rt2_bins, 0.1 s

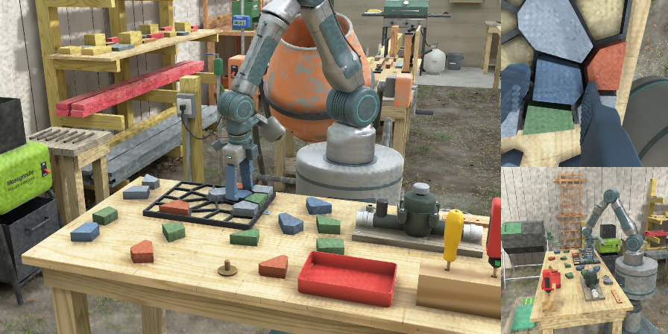R 260 -309 46, -17 9 -98, -87 46 20, 64. Base. Camera 1760 -147 625, -94 -9 -33, -10 100 -1

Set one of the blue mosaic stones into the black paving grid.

0 130 131 134 128 128 128 73 128 128 128
